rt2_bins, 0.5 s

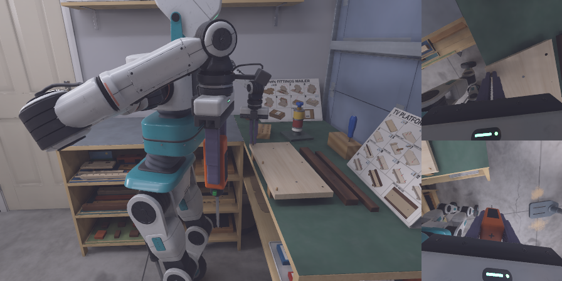R 298 -421 282, 0 0 -100, -1 -100 0, 42. L 307 303 75, 0 0 -100, 100 3 0, 6. Base. Camera 412 -894 542, -24 90 -36, 97 25 -2

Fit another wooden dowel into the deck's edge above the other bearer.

0 128 128 128 128 128 128 192 128 128 120 128 128 128 255 128 128 128
